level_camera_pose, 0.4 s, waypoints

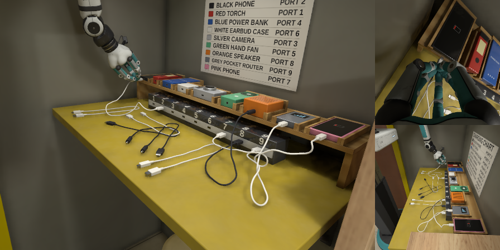R -205 186 1074, 49 76 42, 41 22 -89, 7, tips 0 -13 146, 8 -3 144, 5 9 145, -3 10 145, -8 -4 145. Base. Camera 300, 2 34 94, 100 -5 0
R449547518549576542541522411007t500500500i500500500m500500500r500500500l500500500 B500500500

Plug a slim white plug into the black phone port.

R449546519548577541541522411000t500505497i496502497m497493496r500494497l506504496
